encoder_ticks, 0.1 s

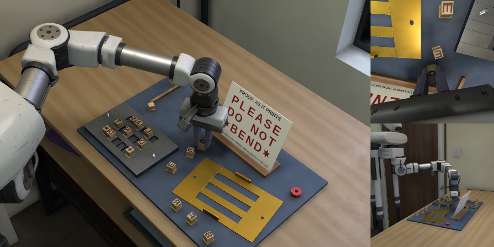R joints -36 93 96 105 88 84 97, 714 -135 34, 0 0 -100, -26 97 0, 16. Torso joints 599. Base. Camera -46 -636 1036, 56 41 -72, 59 -81 0
1634,3105,3135,3242,3053,3003,3147,16,599,0,0,2048

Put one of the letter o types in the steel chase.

1633,3109,3120,3243,3045,3016,3147,0,599,0,0,2048
